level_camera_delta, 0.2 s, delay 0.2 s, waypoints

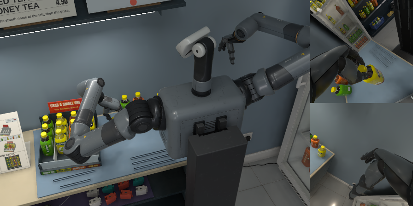R 315 979 1448, 0 100 0, -28 0 96, 96, tips 17 -13 122, 29 106 123, 6 107 125, -18 107 121. L -235 1229 1286, 0 100 1, -99 1 -13, 19, tips 16 -30 123, 25 -65 124, 6 -65 124, -13 -42 57. Camera 1476, -2 66 75, 100 3 0

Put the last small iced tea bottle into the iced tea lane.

R501500499500499500500t500500500 L410500440498493500486t503476491i499513496m500513495r500500500
